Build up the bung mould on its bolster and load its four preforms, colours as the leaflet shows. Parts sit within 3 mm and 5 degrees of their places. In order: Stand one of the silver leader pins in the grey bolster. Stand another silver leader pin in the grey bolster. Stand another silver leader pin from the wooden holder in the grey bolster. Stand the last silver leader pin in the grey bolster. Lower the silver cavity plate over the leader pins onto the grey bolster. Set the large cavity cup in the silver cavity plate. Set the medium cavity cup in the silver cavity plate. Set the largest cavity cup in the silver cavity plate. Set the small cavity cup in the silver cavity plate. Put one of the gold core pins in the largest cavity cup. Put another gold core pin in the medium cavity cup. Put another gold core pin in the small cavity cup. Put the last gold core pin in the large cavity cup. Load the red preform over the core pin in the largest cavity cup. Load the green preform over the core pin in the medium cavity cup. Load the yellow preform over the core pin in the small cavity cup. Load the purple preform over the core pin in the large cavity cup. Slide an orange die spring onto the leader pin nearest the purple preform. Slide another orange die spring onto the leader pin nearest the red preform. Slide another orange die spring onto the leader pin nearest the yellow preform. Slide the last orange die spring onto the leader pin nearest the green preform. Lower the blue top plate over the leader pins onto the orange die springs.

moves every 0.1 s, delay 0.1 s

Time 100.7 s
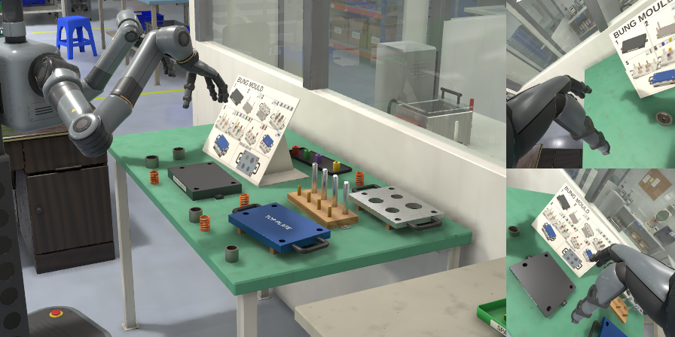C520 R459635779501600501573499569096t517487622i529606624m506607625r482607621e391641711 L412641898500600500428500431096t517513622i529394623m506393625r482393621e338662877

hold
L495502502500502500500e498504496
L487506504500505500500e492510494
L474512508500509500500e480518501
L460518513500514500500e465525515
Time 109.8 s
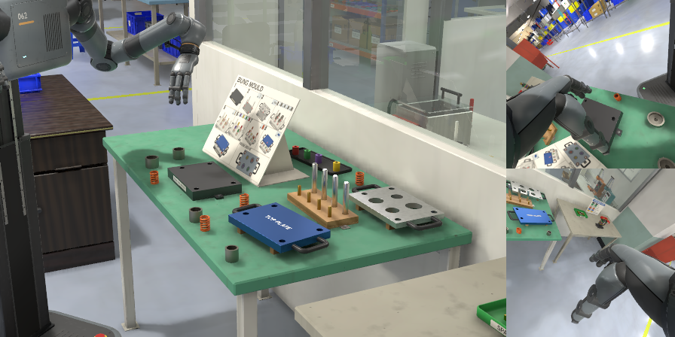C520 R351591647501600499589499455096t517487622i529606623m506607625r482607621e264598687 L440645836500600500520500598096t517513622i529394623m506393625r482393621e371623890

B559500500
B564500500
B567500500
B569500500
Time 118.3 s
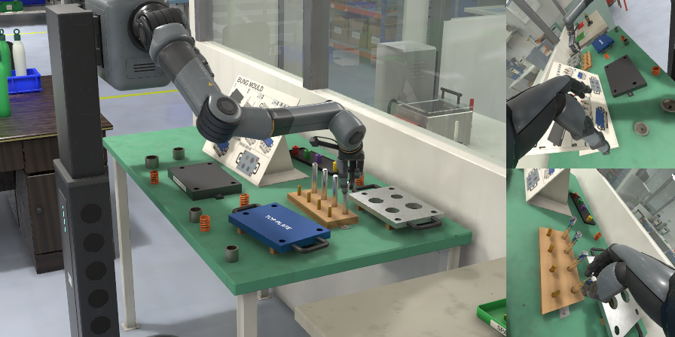C520 R560684729500600501529499596015t517532624i525562625m506564624r487540567e477618668 L445645874500600500436500577096t517513622i529394623m506393625r482393621e359623854

R500501500t500505500i500495500m500496500
Rt500501500i499495500m500496500
Ri500500499m500496500
Rt501506499i500497499m500499500
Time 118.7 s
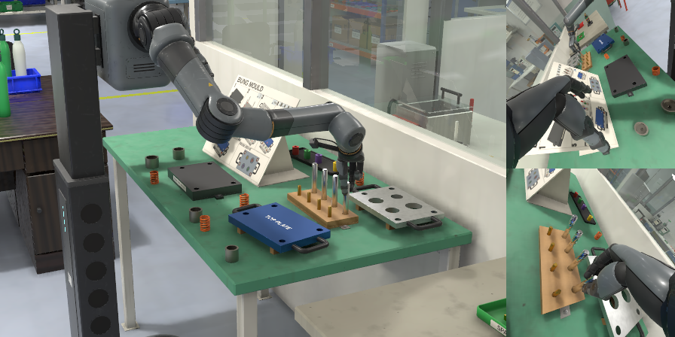C520 R560684729501600501529499596010t516533624i525558625m506560624r487540567e477619668 L445645874500600500436500577096t517513622i529394623m506393625r482393621e359623854

Rt502517495i499493498m500496498r500500498
Rt502522492i499490497m500494496r500500497
Rt502519493i499490496m500492496r500500497
Ri499489496m500491496r500500497
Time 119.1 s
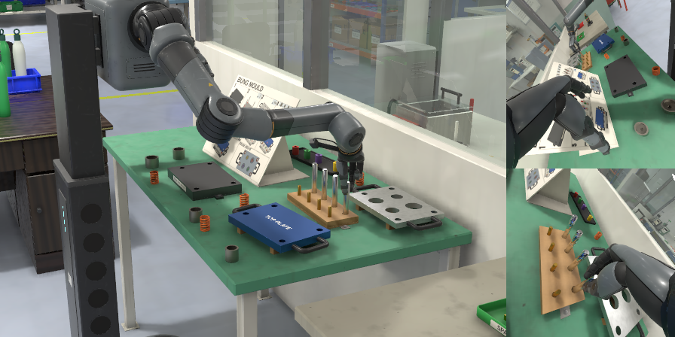C520 R560684729501600501529499596006t516537623i524558625m506561624r487540565e477619668 L445645874500600500436500577096t517513622i529394623m506393625r482393621e359623854

Rm500490496r500500497
R500498500r500500497
R500493500
R499484500r500500497
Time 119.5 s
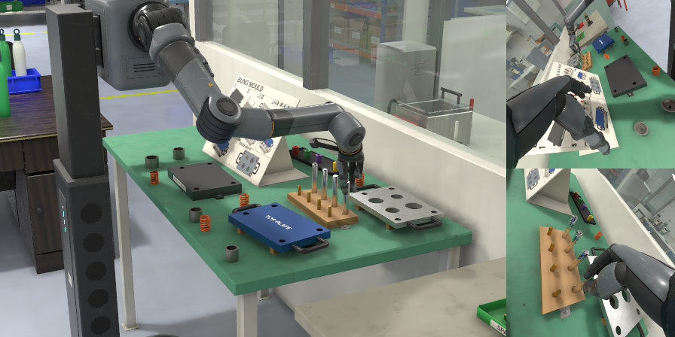C520 R560684729500600501529499596006t516537623i524557625m506560624r487540561e477619668 L445645874500600500436500577096t517513622i529394623m506393625r482393621e359623854

R497471501
R493460503t503519493r500501497
R485462506500496500500t503522491i499488495m500489495
R476472509501492500500t504524490i499487495m500488494r500501499
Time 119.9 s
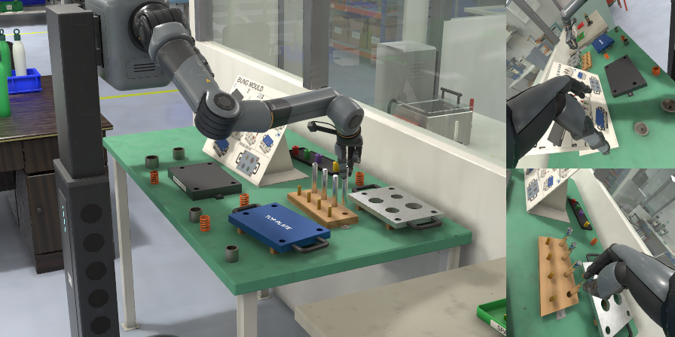C520 R558671729501600501528499596006t516537623i524557625m506560624r487541558e476615664 L445645874500600500436500577096t517513622i529394623m506393625r482393621e359623854

R471484512501488500500t504525490i499486495m500487494r500501499
R468493514500484500500r500502499
R463500516500481501500
R457502518501481501500
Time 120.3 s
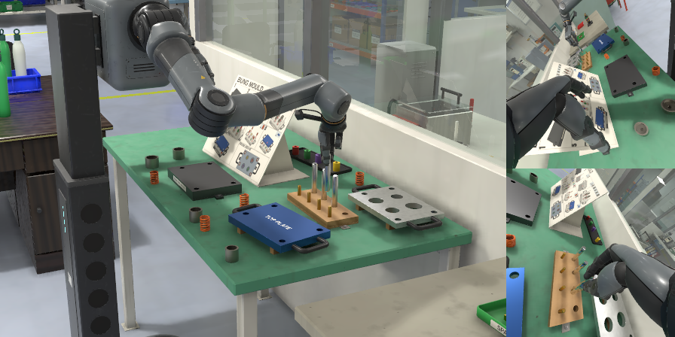C520 R545665735501600501508499600005t516537623i524557625m506560624r486543556e473612659 L445645874500600500436500577096t517513622i529394623m506393625r482393621e359623854

R454503519501481500500
R454503518500481500500
R454503519500481501500
R454503519501482501500
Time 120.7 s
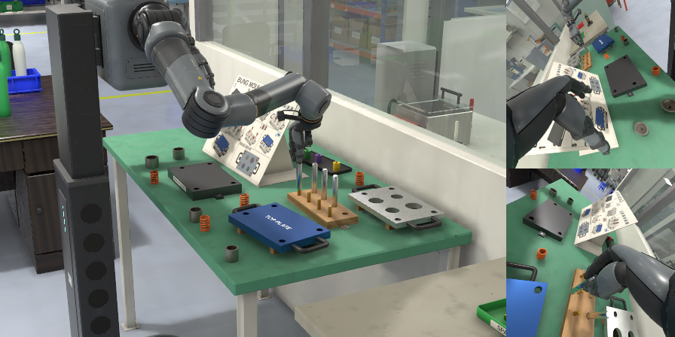C520 R525667743501600501480499598005t516537623i524557625m506560624r486543556e470612658 L445645874500600500436500577096t517513622i529394623m506393625r482393621e359623854

R454503519501482501500
R455503519500481500500
R455503519500481500500
R454503519501481501500
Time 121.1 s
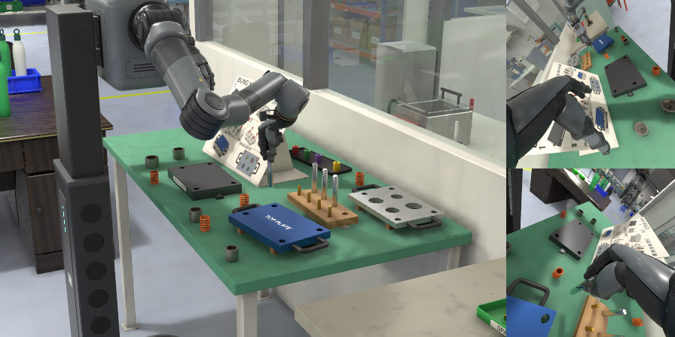C520 R506668751500600502454499589005t516537623i524557625m506560624r486543556e469613658 L445645874500600500436500577096t517513622i529394623m506393625r482393621e359623854

R454503519501482501500
R455503519500482501500
R454503519500481501500
R454503519501481500500
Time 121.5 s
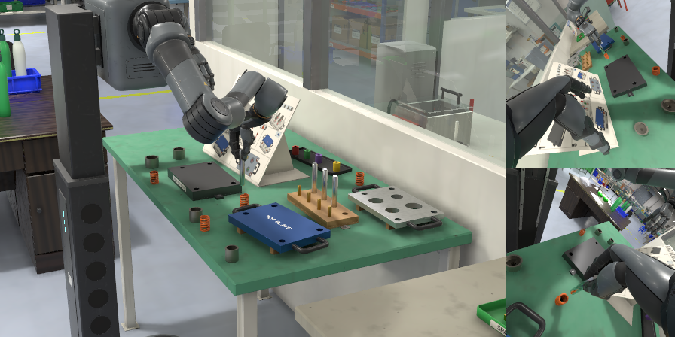C520 R486670759498600502431498572005t516537623i524557625m506560624r486543556e470617661 L445645874500600500436500577096t517513622i529394623m506393625r482393621e359623854

R455502519501482500500
R455502519500482501500
R455503519500481501500
R457503518500482500500
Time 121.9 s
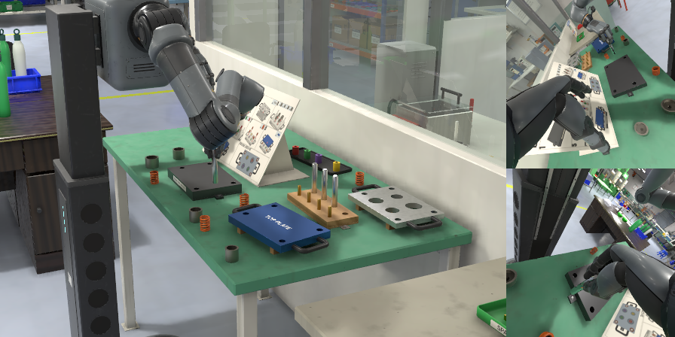C520 R466672767498600501414497550005t516537623i524557625m506560624r486543556e473623669 L445645874500600500436500577096t517513622i529394623m506393625r482393621e359623854

R468506513500485500500
R481508507501488501500
R492507503501492501500
R498505501500496501500
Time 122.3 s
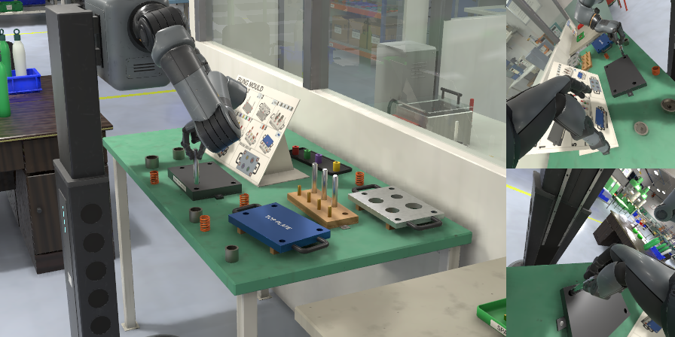C520 R454675772497600501405497531005t516537623i524557625m506560624r486543556e475628679 L444645874500600500436500577096t517513622i529394623m506393625r482393621e359623854

hold
hold
hold
R500500500
R501503500
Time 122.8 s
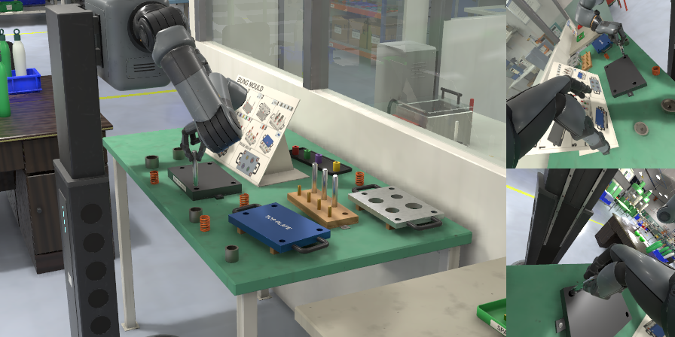C520 R454676772497600501404496529005t516537623i524557625m506560624r486543556e476629680 L445645874500600500436500577096t517513622i529394623m506393625r482393621e359623854

R501505501
R501505501
R501504501
R500505500
